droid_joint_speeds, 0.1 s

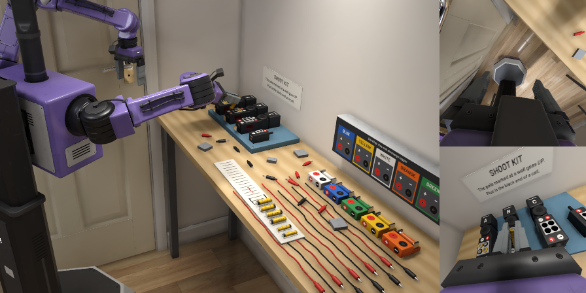R joints 105 35 62 88 11 84 89, 718 -262 126, 79 -44 -43, -55 -82 -17, 13. L joints 154 6 45 95 1 -85 74, 440 20 226, 0 0 -100, 0 -100 0, 94. Torso joints 650. Base. Camera -684 -1182 823, 72 51 -48, 58 -81 1

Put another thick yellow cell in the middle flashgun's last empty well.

[-0.03, -0.11, -0.04, -0.14, 0.00, -0.05, -0.11, 1.00, 0.00, 0.00, 0.00, 0.00, 0.00, 0.00, 0.00, 0.00, 0.000, 0.000, 0.000, 0.00]
